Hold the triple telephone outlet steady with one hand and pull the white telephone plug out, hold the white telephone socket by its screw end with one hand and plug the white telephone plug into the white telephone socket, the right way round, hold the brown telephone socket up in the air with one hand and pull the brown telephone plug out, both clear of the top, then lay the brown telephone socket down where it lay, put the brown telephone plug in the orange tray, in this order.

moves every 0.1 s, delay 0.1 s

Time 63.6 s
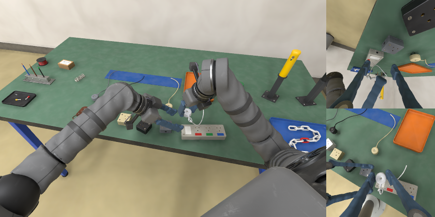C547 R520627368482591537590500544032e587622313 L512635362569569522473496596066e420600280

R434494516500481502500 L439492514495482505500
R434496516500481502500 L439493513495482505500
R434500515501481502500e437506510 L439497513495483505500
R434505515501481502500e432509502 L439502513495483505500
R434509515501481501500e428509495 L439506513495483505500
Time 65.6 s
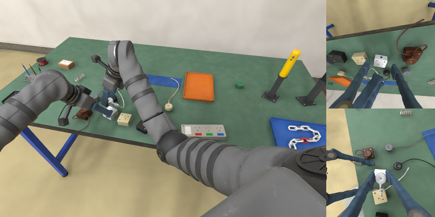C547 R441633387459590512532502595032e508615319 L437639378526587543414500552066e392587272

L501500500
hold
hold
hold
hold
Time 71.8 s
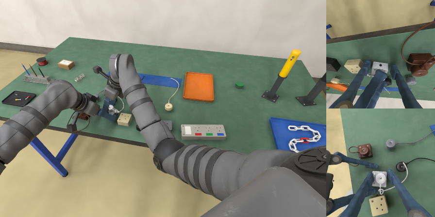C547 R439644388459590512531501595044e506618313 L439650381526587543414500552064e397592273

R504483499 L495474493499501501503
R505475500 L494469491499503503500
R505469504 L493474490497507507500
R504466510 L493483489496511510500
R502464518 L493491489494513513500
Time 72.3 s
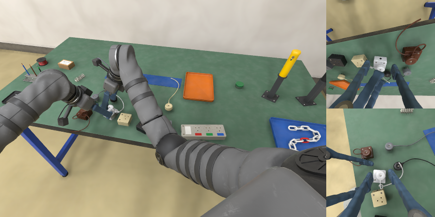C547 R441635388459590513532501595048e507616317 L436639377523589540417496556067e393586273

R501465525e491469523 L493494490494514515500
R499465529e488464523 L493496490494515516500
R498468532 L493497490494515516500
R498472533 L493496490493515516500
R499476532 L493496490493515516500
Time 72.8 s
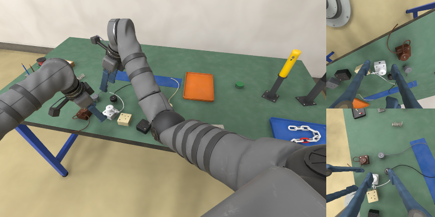C547 R441620400459590512531502595048e504602327 L433637373509595529434484574067e395579277

R499482526 L493495490494515516500
R499488518 L493496490494515516500
R499494509e495488503 L492496491494514516500
L492497493494514516500
L492498498494515516500
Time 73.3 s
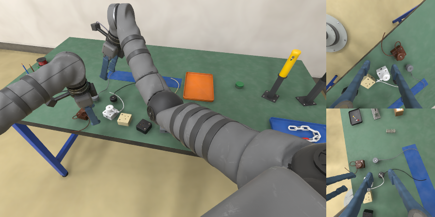C547 R441613409459590512531502595048e502590334 L430635369493598520456479587067e398574281

L491500503494515516500
L492502508494515516500
L491503511494514516500
L491503513494514516500
L491504513494515516500
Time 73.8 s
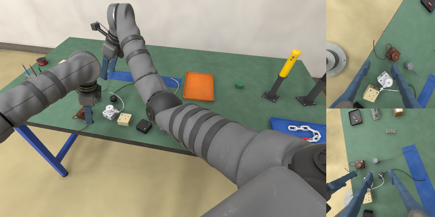C547 R441613409459590512531501595048e502590333 L426635371471595515485480597067e406571286

L490504513495515516500
L490504513495515516500
L491503513495515516500
L491503513495515516500
L491503513495515516500
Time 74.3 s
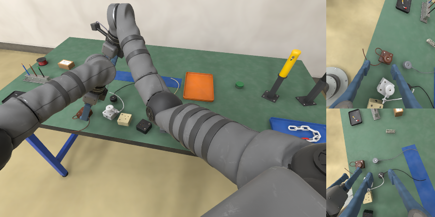C547 R441613409459590512532501595048e502590333 L422637377452587516512489599067e418571290

L492503513495514515500
L494503511496512513500
L495502508497509509500
L497501505499505505500
L499500502
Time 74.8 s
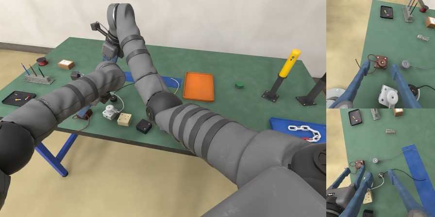C547 R441613409459590512531501595048e502590333 L418638381440577520531500595067e427573292

hold
hold
L499505500
L498511501
L496520502
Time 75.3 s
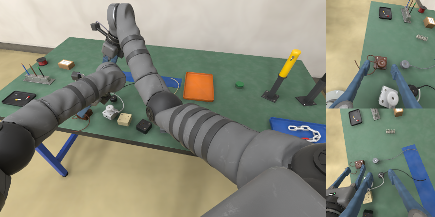C547 R441613409459590512531501595048e502590333 L418639382439577521532500595067e427573292

L494525502
L491524503
L491519503500500500500
L493512503
R500500501 L494508502
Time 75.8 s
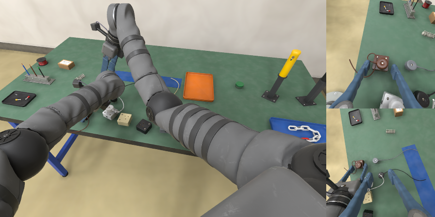C547 R441613409459590512532501595048e502590333 L415648383439577520531500595067e432578292

hold
hold
hold
L500500500500500500471
hold
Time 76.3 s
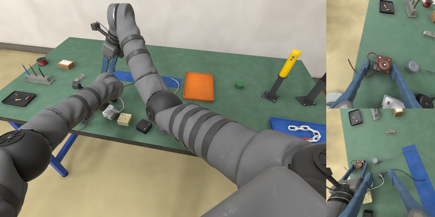C547 R441613409459590512531501595048e502589333 L414650383439577520531500595067e433578292

hold
hold
hold
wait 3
R499498497500499500500 L500492500
R497494494 L500482500
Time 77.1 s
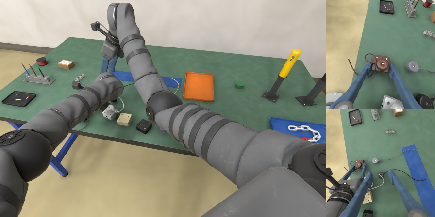C547 R441613409459590512531501595048e502589333 L414650383439577520531500595049e433578292

R493489489500498501500 L500466500e481480501
R490484484500497501500 L499456499500501500500
R487479479500496501500 L501456495500506500500
R486475476500496501500 L501463489500511500500
R484474474501495502500 L502472483500516500500
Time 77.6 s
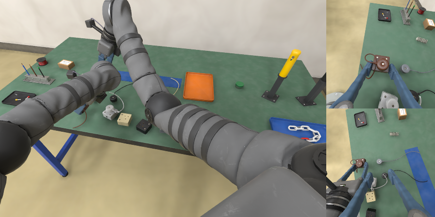C547 R438609405458590512529501596048e501590333 L414638383439576521533500594049e423571292

R484475474501495502500 L503479479499519500500
R484480473500495502500 L505483477499521500500
R484487473500495502500 L505485476499522500500
R483498472500494502500 L505485476499522500500
R483507471500494502500 L504486478499522500500
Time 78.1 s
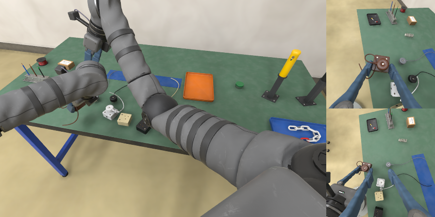C547 R431598393455589510522500598048e498590331 L416626375447576537557500582049e399566283

R482515470500494501500 L503488485499523500500
R482517471500495501500 L502491492499523499500
R483518472500495501500 L501494500500523499500
R486517476500496502500 L501496506500522500500
R489513481500497502500 L501498509500522500500
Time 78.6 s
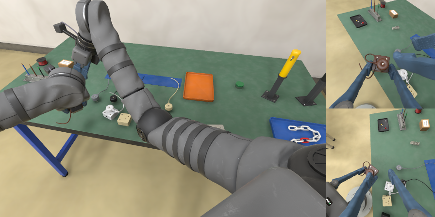C547 R423603379452587506513500599048e495597323 L417621368465577554584500555049e384564272

R493509488500498501500 L500498510500523500500e484500484
R496504494 L500498510501523499500
L499498509501522499500
L500498507501518499500
L500498505501513500500
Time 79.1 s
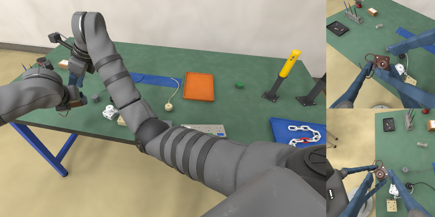C547 R419607374450587505510500600048e494601319 L417620372485577562597500523049e377565265

R500500500 L500499503
L500500502500503500500
hold
L500499500
hold
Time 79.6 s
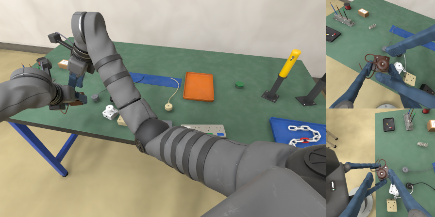C547 R419607374450587505510500600048e494601319 L417620374492576564599500512049e375565263

hold
R498504501500500499500 L500500500
R495509502500500498500
R492515502500500497500
R490517502501501497500
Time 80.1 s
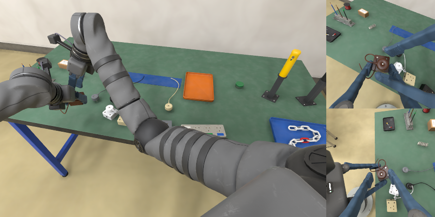C547 R419608374451587505510500600048e493601319 L417619374493576564599500512049e375565263

R492514502
R495510501
R498505501
hold
hold
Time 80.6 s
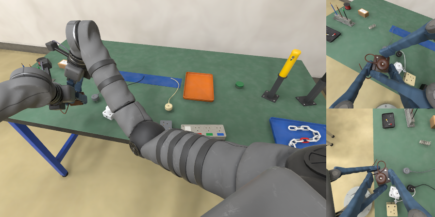C547 R416614375454588506511499599048e491601316 L417619374493576564599500512049e375565263

R500500500500500500475
hold
hold
hold
hold
hold
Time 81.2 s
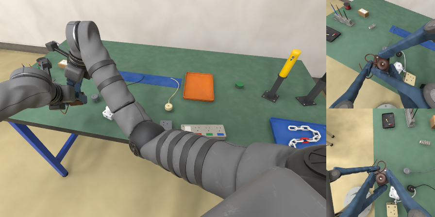C547 R416614375454588506511499599033e491601316 L417619374493576564599500512049e375565263

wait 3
L500501500
R500498500 L500502500
R500496500 L500503500
R500493500 L500504500
R499491500 L500507500
R499487499 L500509499
R499484499 L500511499
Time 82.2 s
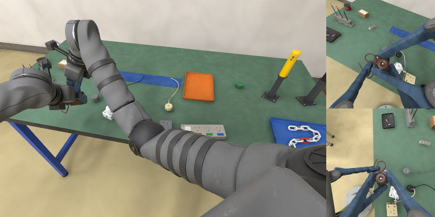C547 R416613375454588506511499599032e490600316 L417619374493576565599500512049e375565262

R500485500 L501509500
R501491501 L501504500
hold
hold
hold
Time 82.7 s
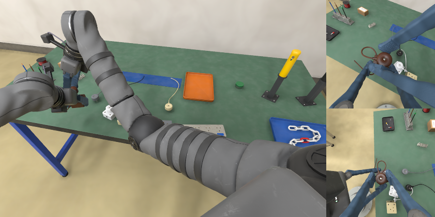C547 R415608375454588506511499599032e490597318 L417622373493576564599500512049e376567263

hold
hold
hold
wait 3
R505492499 L500499501500498500500
R510483498 L499498502500496500500
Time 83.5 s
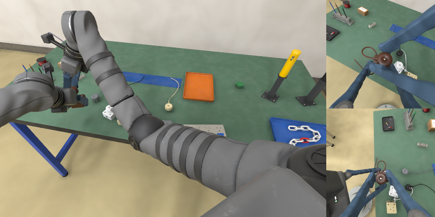C547 R415608375454588506511499599032e490597319 L417623373493576564599500512049e376567263

R517468499500501500500 L499497503500492500500
R522460502500503500500 L499495504500488501500
R532464508500509500500 L498494505500485501500
R541476514499515500500 L499493505499484501500
R549489518499520500500 L498494505499484501500
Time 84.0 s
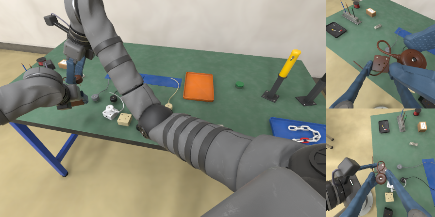C547 R425594376454588510518498598032e496595326 L417621375482576562596500527049e379566266

R553495521500522500500 L498494505499483501500
R555498522500523500500 L498494505500483501500
R556498522500523500500 L498493505500483501500
R556498522500523500500 L499494505500483501500
R556498522500523500500 L499496505500483501500
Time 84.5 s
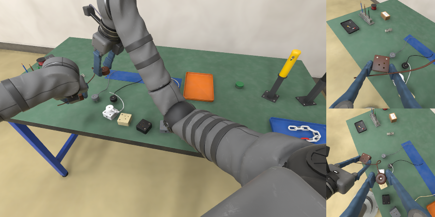C547 R447592384459588524547498588032e513600334 L416618377468577556587501548049e386563274

R556498522500523500500 L499502505499483501500
R556499521500523500500 L498508505499483500500
R556499521500524500500 L499515505500483500500
R556499522500524501500 L499520505500484501500
R556502522500524501500 L499523504500484501500
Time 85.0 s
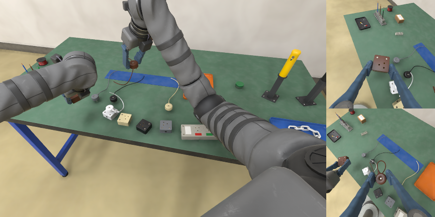C547 R474591395471587539578498562032e536600343 L415621380453577543570502572049e397563282

R557505521501523500500 L499524505500484501500
R557508521501523500500 L499524504500483501500
R557510521501523500500 L499524504500483501500
R556512521500524500500 L499523505500483501500
R557512521500524500500e533501496 L499524504500484501500
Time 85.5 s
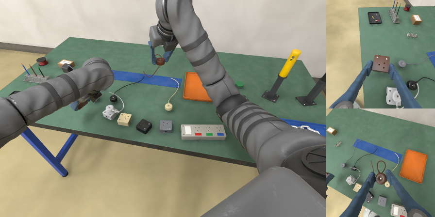C547 R500594404486587548595499531032e554600343 L415632382443577529549503587049e412568289

R557511521501524500500e533499496 L500525504500486501500
R557511521501524500500 L500526503500488500500
R556511520501524500500 L500527502501492500500
R556512520501524500500 L500527501501496500500
R556511520501523500500 L499524501
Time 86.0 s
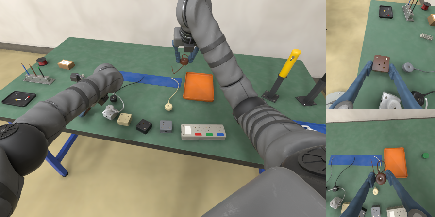C547 R525599414504586551600499494032e567601341 L414643383438577517531504595049e432574293

R555511519501523500500 L500519501
R546509516500519500500 L500511501500500500500
R533507511500514499500 L500506500500500500517
R518504506501508499500 L500503500
hold
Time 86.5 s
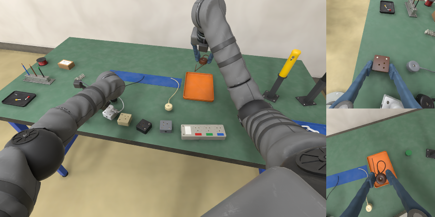C547 R545603421518586548594500466032e571603339 L414650383438576517531503595049e439578293

R502500501
hold
hold
hold
hold
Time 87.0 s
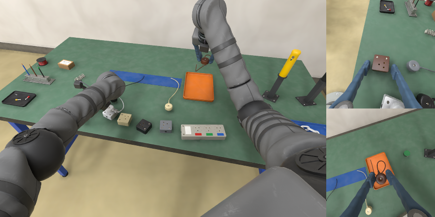C547 R547603421519586548593500464032e570603339 L414650383438577517531503595066e439579293

hold
R500509500 L502498499
R501519499 L505495498
R503536499e488528482 L511486497
R504549499 L517477495500500500532
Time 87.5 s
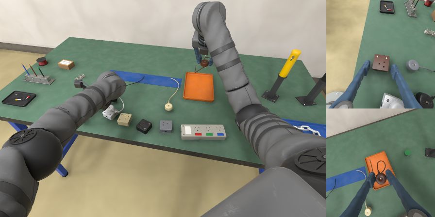C547 R547608421518586548593500464032e569606338 L415649383438576517531503595066e438578293

R505558498 L521467490e477483501
R505561498 L521460484500499500540
R505560498 L515457474499499500540
R504557499 L509459468499499500540
R502548499e487521477 L504467471499500500520
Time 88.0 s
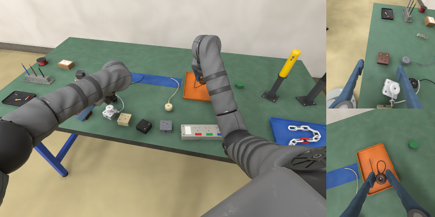C547 R549633421518586548593500464032e560622325 L424633376438576518531503595116e426572292

R501537499 L502476478
R501523500 L501486487
R500513500500500500522
hold
R500502500
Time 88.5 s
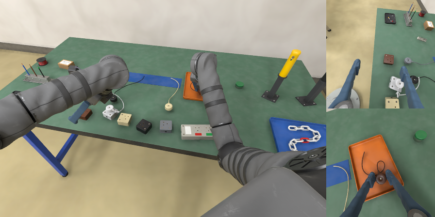C547 R549646421519586548593500464032e556629318 L424625369438576518531503595124e415567290

hold
hold
hold
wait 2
R500496499
R499491497500500500525
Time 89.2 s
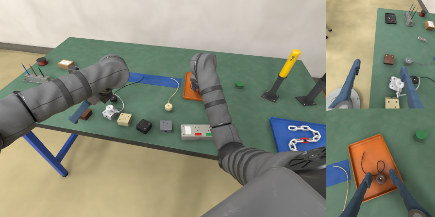C547 R549646420519586548593500464055e556629317 L424625369438576517531503595124e416567290

R498481492
R497473487500500500540
R497466479500500500540
R497463472499500500540e531490507
R498461468e540485509
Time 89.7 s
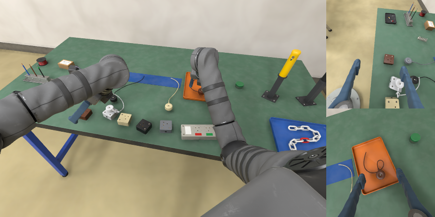C547 R549639417519585548593500464097e560627319 L424625369438576517531503595124e416567290

R498462467e546479512
R497470473e541478512
R498479481e533480510
R499489490
hold
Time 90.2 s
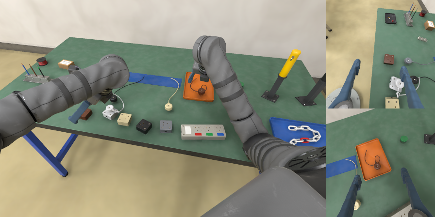C547 R547622404519585548593499464124e576620323 L424625369438576517531503595124e416567290

hold
hold
hold
hold
hold
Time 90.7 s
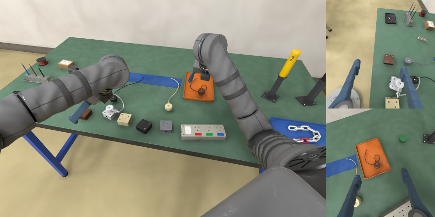C547 R547621402519586548593499464124e579618324 L424625368438576517531503595124e416567290

hold
hold
hold
hold
hold
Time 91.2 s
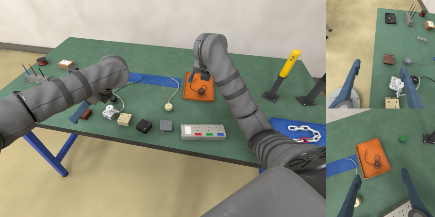C547 R547621402519586547593500464124e579618324 L424625369438576517531503595124e416567290

done
